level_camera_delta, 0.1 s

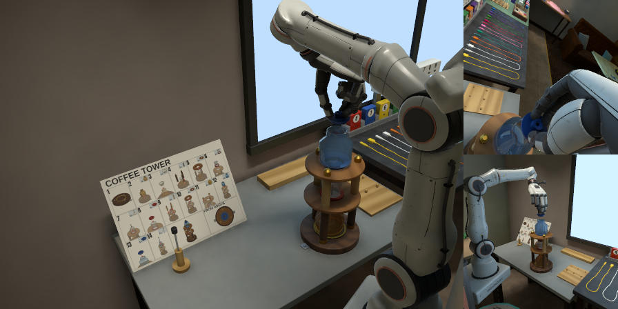R 254 485 995, 1 100 0, 99 -1 15, 19, tips 21 46 177, 34 86 178, 9 86 177, -15 61 80, -31 60 72. Base. Camera 935, -4 52 85, 100 7 0

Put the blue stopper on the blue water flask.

R499510501500500500485t501514496i499496499m500495499r500501500l501500500
